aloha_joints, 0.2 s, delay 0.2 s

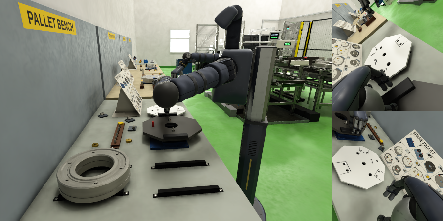R joints 88 83 -84 116 108 -59 -28, 447 -305 170, 1 2 -100, 56 83 2, 39, tips 15 20 124, 23 74 126, 6 74 125, -10 40 66, -22 40 60. L joints 72 63 -86 136 68 -51 13, 371 118 80, 0 -1 -100, -45 89 -1, 33, tips 14 -23 124, 24 -71 125, 6 -71 126, -10 -40 66, -21 -39 60. Torso joints 693. Base. Camera -13 1141 463, 34 -88 -32, -93 -36 0
[1.251, 1.100, -1.497, 2.379, 1.178, -0.889, 0.230, 0.35, 0.014, -0.023, 0.124, 0.024, -0.071, 0.125, 0.006, -0.071, 0.126, -0.010, -0.040, 0.066, -0.021, -0.039, 0.060, 1.540, 1.457, -1.472, 2.019, 1.889, -1.032, -0.482, 0.41, 0.015, 0.020, 0.124, 0.023, 0.074, 0.126, 0.006, 0.074, 0.125, -0.010, 0.040, 0.066, -0.022, 0.040, 0.060, 0.693, 0.000, 0.000, 0.000]

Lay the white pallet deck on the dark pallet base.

[1.290, 1.048, -1.449, 2.148, 1.724, -0.802, -0.352, 0.41, 0.015, -0.020, 0.124, 0.024, -0.074, 0.125, 0.006, -0.075, 0.126, -0.010, -0.040, 0.066, -0.021, -0.039, 0.060, 1.386, 1.331, -1.479, 1.895, 2.101, -0.796, -0.767, 0.42, 0.015, 0.019, 0.124, 0.023, 0.075, 0.126, 0.006, 0.075, 0.125, -0.010, 0.040, 0.066, -0.021, 0.040, 0.059, 0.693, 0.000, 0.000, 0.000]
